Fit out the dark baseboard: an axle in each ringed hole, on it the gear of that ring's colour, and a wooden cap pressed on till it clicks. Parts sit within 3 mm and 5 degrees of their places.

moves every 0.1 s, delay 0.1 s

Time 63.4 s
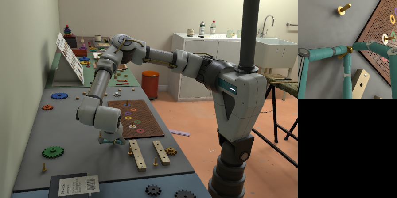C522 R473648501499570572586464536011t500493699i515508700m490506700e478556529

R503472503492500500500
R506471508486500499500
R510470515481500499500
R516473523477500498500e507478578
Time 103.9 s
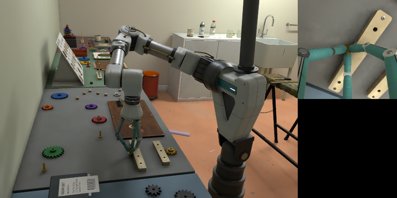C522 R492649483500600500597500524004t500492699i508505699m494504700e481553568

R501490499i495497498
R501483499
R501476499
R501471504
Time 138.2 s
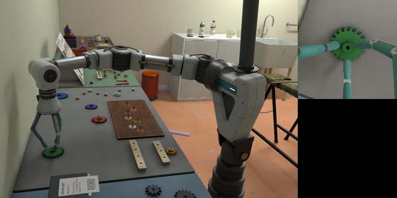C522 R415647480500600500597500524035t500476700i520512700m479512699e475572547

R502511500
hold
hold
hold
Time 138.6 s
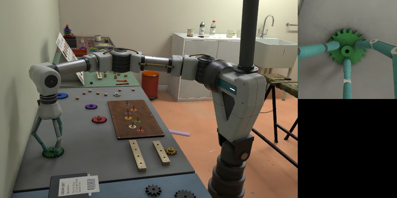C522 R415651480500600500597500524035t500476700i520512700m479512699e475574547

Rt500503500i497498500m502499500
Rt500506500i495497500m504498500
Rt500506500i495497500m504498500
Rt500506500i495497500m504498500
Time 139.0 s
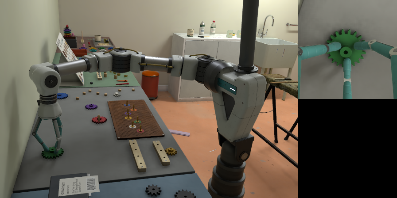C522 R415651480500600500597500524027t500481700i517510700m482510699e475574547

Rt500506500i495497500m504498500
Rt500501500i495497500m500499500
Ri495497500m500499500
Ri495497499
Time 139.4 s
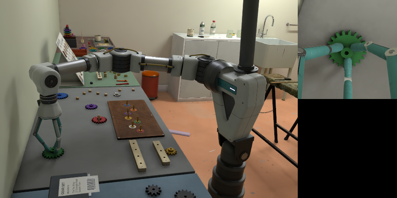C522 R415651480500600500597500524020t500483700i511506700m483510700e475574547

Rt500504499i497498499m504498499
Rt500509497i494496497m510495497
Ri494497497
R502498500m509494497
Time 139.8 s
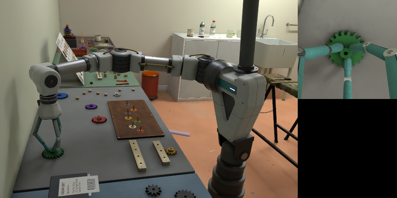C522 R415651480500600500597500524017t500485699i509505699m484511700e475574547

R502496500t500506498
R502492500m508493497
R501487500i494497498
R501479499
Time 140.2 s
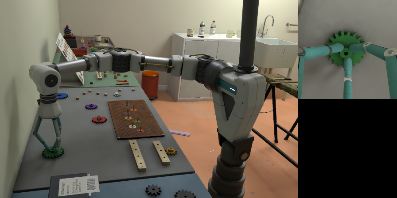C522 R415650480500600500597500524017t500485699i509506699m484510700e475574547

R502473500
R505466503
R510462508
R521463520
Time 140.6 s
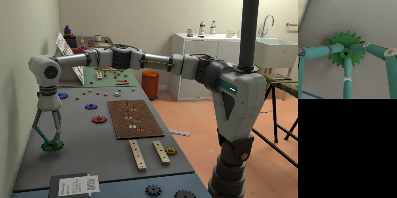C522 R416640481500600500597500524017t500485699i509506699m484510700e475569549

R534469530e506483546
R543479541
R548488545
R549495546t500507498i492496497m510492496
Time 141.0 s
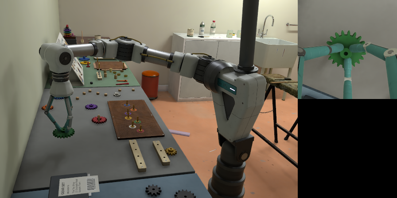C522 R429632492499600500597501524017t500485699i509506699m484510700e479564567

R549498546t500508498m511491496
R549499546i491495497
R549498547
R549498546
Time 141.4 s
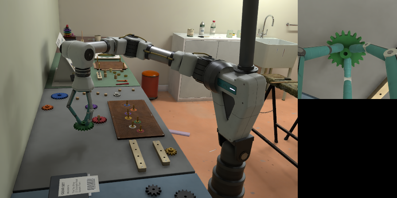C522 R445632508499600500597501524016t500485699i508505699m484510700e486565587

R549498546t500509497i492496497e530504553
R549499546
R549499546
R549499546
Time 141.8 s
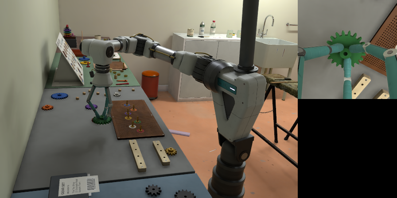C522 R462631523499600500597501524016t500485699i508506699m483510700e497567605

R549499546
R549499546
R549499546
R549502546t499507498i495496498m510493496
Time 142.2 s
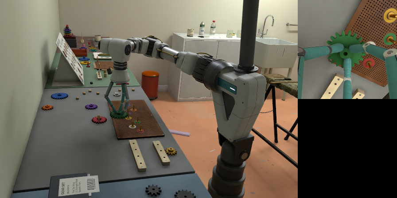C522 R476632537499600500597501524016t500485699i508506699m483510700e508570616

R547505544t499506499i497497499m508494497
R541512538
R534517530m509493496
R522520519m509493497
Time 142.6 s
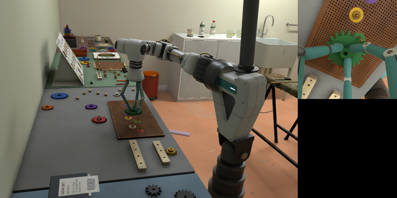C522 R493635552499600500597501524017t500485700i509505699m484510699e530578631

R512518510
R505512504
hold
hold
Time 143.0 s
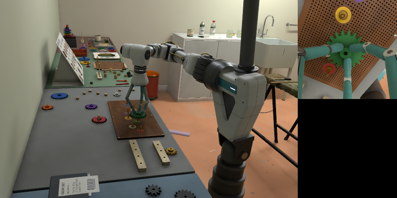C522 R496640555500600500597500524017t500485700i509505700m484510699e535579633

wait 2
R500500501
R500501503
R500503503
R500504502
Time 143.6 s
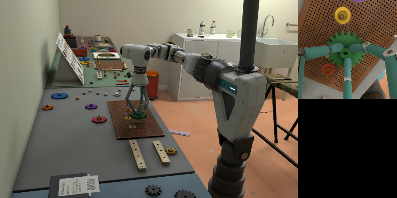C522 R496641555500600500597500524017t500485700i509505700m484510699e536579633

R500505500
R501506500
R501506500
R502506499
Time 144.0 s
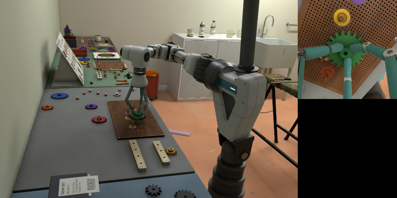C522 R495643556500600500597500524017t500485700i509505700m484510699e537580634

R501506499t500507497i495499498m508492496
R501506499
R501506499
R501506499
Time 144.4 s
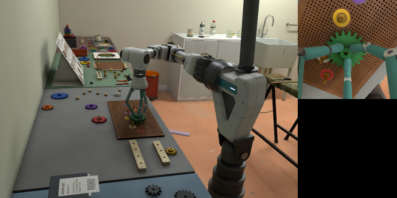C522 R495646556500600500597500524017t500485699i509506699m484510699e537580634

R502506499e505504502
R502506499e505504502
Re505504502
R501501499
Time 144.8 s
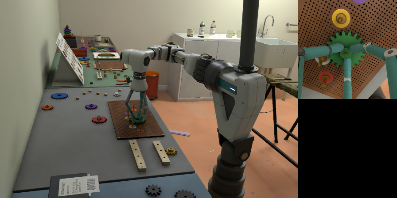C522 R495648556500600500597500524017t500485699i509506699m483510699e537580634

hold
hold
Rt500505499i497498499m506495498
Rt500501500i499499500m502498500
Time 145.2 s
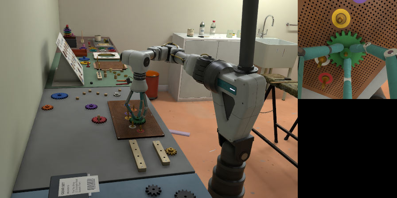C522 R495648556500600500597500524017t500485699i509506699m483510699e537581634

R501498499t500499500i501500500m499500500
Rt500499500i501501500m499501500
Rt500498500i502501500m498501500
Rt500498500i502502500
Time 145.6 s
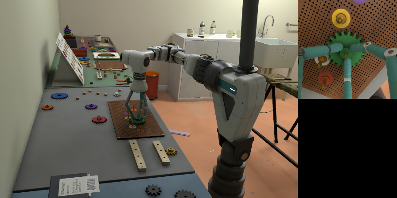C522 R495648556500600500597500524021t500483699i510507699m482511699e537581634

Rt500495500i507504500m495502500
Rt500495500i508504500m497501500
Rm499500500
Rm502499500
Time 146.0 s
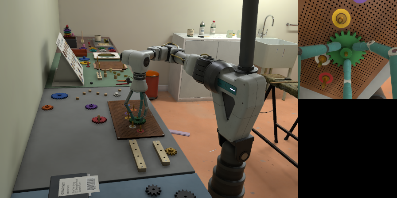C522 R495648556500600500597500524033t500478700i518511700m478513700e537581634

Ri501501500
R502496499
R502491499i501500500
R501483499
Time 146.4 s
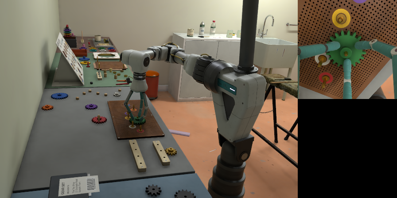C522 R495648556500600500597500524033t500477700i520512700m480512700e537581634

R500475500
R495470503
R487469507
R473475514
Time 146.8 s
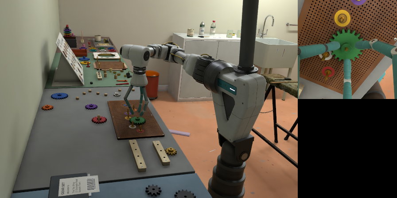C522 R495640556500600500597500524033t500477700i520511700m480512700e537580633

R461483520
R457492522
R461498521
R471502516
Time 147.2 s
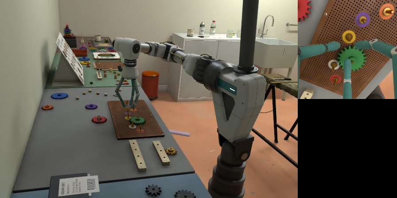C522 R481635564501600500597500524033t500477700i520511700m480512700e534579633

R481504510
R491503505
hold
hold
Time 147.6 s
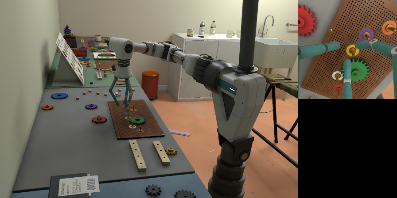C522 R475636567500600500597500524033t500477700i520511700m480512700e534579632

R501499499
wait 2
B500497500
B498490500
B496479500
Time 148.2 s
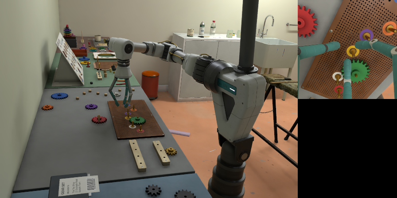C522 R475636568500600500597500524033t500477700i520511700m480512700e533579634

B494468500
B493458500
B491450500
B490444500
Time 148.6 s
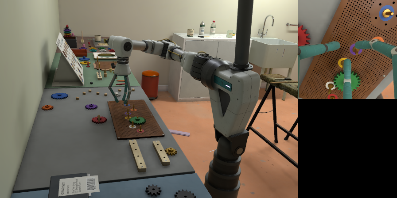C522 R472636584500600500597500524033t500477700i520511700m480512700e531579650

B489440500
B488438500
B488437500
B488437500
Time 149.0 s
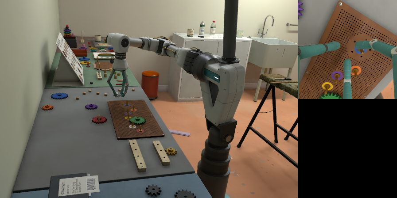C522 R467637610500600500597500524033t500477700i520511700m480512700e526579675

B489439499
R502498498 B490444499
B491451500
B492458500
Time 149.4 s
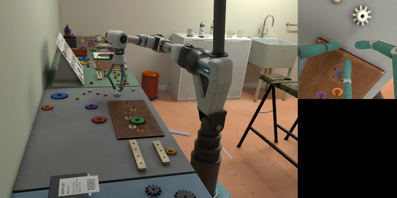C522 R463637634500600500597500524033t500477700i520511700m480512700e521579698

B494467500
B496477500
B498489500
hold
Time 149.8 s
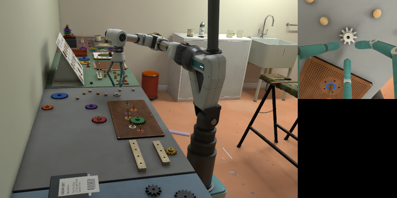C522 R461637644500600500597500524033t500477700i520511700m480512700e519579707

hold
hold
hold
hold
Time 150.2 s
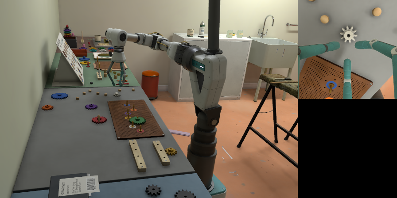C522 R461636642500600500597500524033t500477700i520511700m480512700e519579708

R499500504500505500500 B500500500
R498500505500510500500
R497502505500515500500
R497505506500518500500
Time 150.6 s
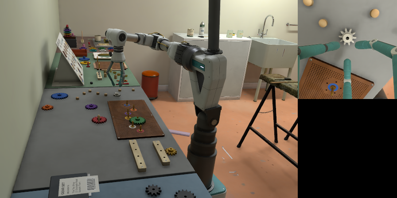C522 R461637644500600500598500517033t500477700i520511700m480512700e520579708

R497510506500520500500
R497513505500520500500
R499515502500520500500
R500514501500520501500
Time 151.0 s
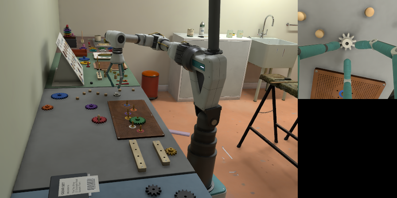C522 R459640646500600500600500495033t500477700i520511700m480512700e521579709

R501513500500521501500
R501510500500520500500
R501508500500519500500
R501505500500516500500
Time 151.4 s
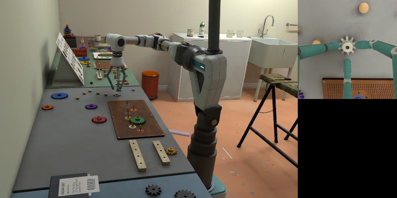C522 R459645646500600500595500469033t500477700i520511700m480512700e522580709

R501502499
R501500499500505500500
hold
hold
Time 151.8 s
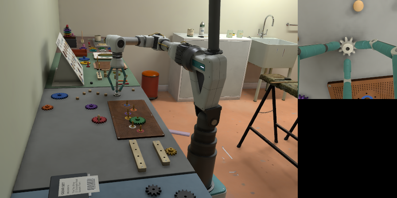C522 R459646646500600500592500460033t500477700i520511700m480512700e522580709

hold
R502504498
R503509497
R503513497
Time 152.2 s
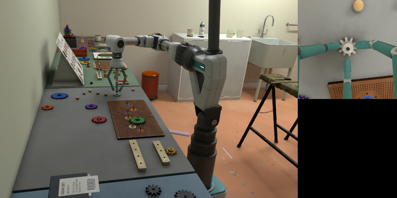C522 R459648646500600500592499460033t500477700i520511700m480512700e521580709

R502511499
R502507500
R501503500
hold
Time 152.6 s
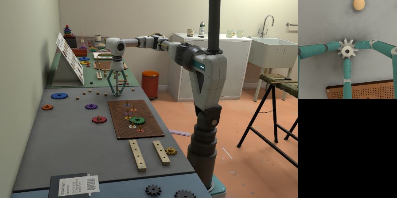C522 R459651646500600500592500460033t500477700i520511700m480512700e522580709

R501499499
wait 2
Rt500505500i495497500m504497500
hold
Rt500505500i495497500m504498500
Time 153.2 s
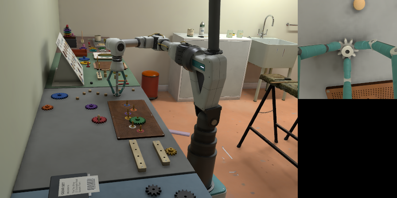C522 R459651646500600500592499460028t500480700i517510700m482510700e522580709

Rt500505500i495497500m505498500
Rt500505500i495498500m504498500
Rt500501500i499499500m501499500
Rt500504498i494496497m506496497
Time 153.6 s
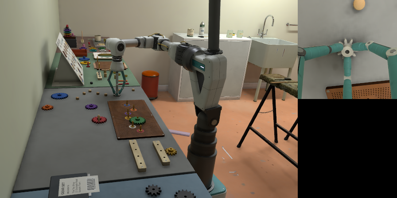C522 R459651646500600500592500460020t500485700i514508700m485509700e522580709

Rt500508496i489493495m511493495
Rt500509497
R501497499m510495497
R501494499t500508498
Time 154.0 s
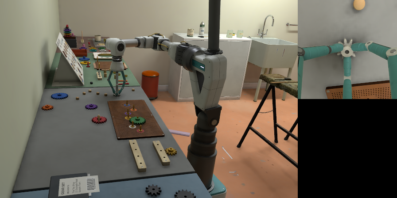C522 R459651646500600500592499460017t500485699i513507699m487508699e522580709

R501489499m509494497
R502483499
R501476500
R502469497
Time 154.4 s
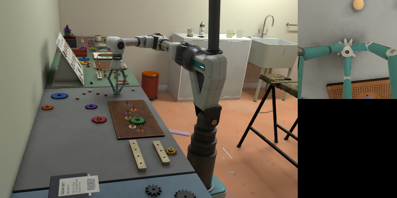C522 R459647646500600500592500460018t500485699i512507699m486508699e521580709

R504462491500501501500
R509461477500503500500
R515465459500506500500
R520475444500507500500
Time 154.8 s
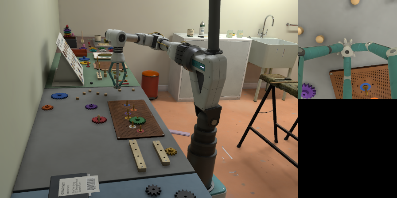C522 R461636642500600499591500458018t500485699i512507699m486508699e519579708

R522485435501508500500
R524493431500508500500e454489471
R524497430500508500500e452487465
R524498430500508500500e453484462
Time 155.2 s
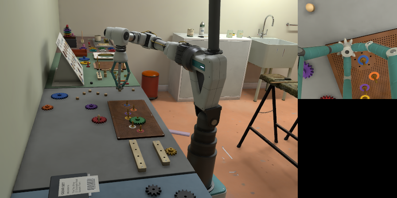C522 R468631617499600500586500449018t500485699i512507699m486508699e500575697

R525498431500508500500i491493497
R525499431499508499500
R525499431499508499500
R524499431499509500500
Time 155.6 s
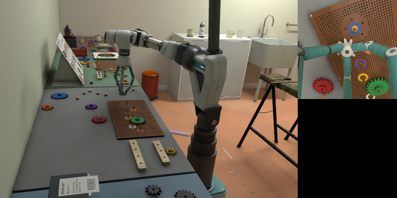C522 R475631594500600500581500441018t500485699i513507699m486508699e483570680

R524499431499509500500e462487436
R524499431499508500500
R525499431499508500500
R524500431500508500500
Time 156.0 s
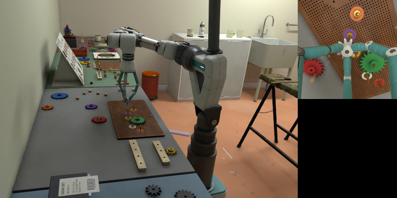C522 R481631573500600500576500435018t500485699i513507699m486508699e472566663

R525502431500508500500
R523507436499508500500
R520514444499508500500
R515519458499507500500
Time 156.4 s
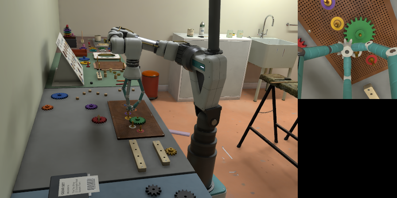C522 R488633548500600501568500427018t500485699i513507699m486508699e462564632

R509521475499506500500e497507477
R505517488
hold
R502503499
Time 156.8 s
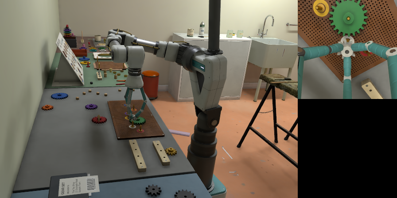C522 R490640541500600500564500423018t500485699i513507699m486508699e461565625

hold
hold
hold
R501500500500503501500
R501503500500507501500
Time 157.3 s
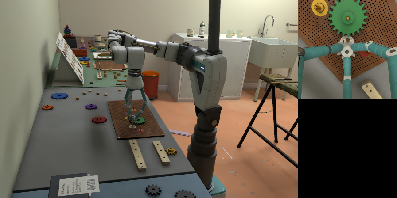C522 R490640541500600500564500423018t500485699i513507699m486508699e461566625

R501505500500509500500
R501506500
R501506500i491492496m509493497
R501506500
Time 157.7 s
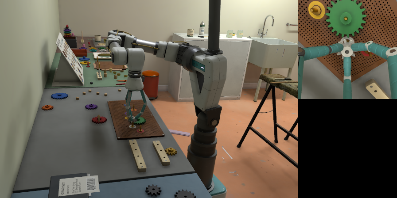C522 R490642541500600500558500418018t500485699i513507699m486508699e461566625

R502506500
R502507500
R502507500
R501507499
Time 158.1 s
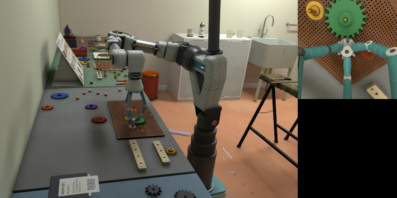C522 R491645541500600500558499418018t500485699i513507699m486508699e461568625

R501506499
R501506500
R501506500
R501506500
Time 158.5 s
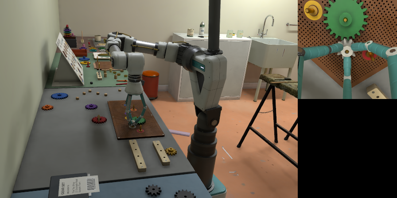C522 R490647541500600500558499418018t500485699i513507699m486508699e461569625

R501505500
hold
hold
hold
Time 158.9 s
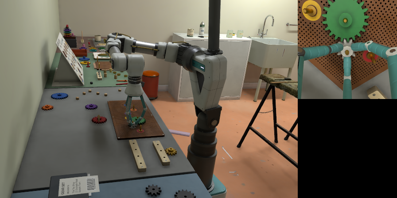C522 R490648541500600500558499418018t500485699i513507699m486508699e461570625

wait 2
Rt500504499i495496498m505496498
Rt500501500i499500500m501500500
Rt500499500i501500500m499500500
Rt500498500i501500500m499501500
Rt500498500i502500500m498501500
Rt500497500i502501500m498501500
Rt500495500i505503500m495502500
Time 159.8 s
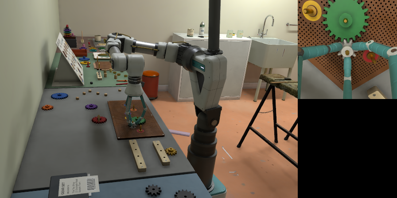C522 R490648541500600500558500418024t500482699i515508700m484510700e461570625

Ri505503500m496502500
Rt500497500
Ri501501500
R502497499i500501500
R502494499
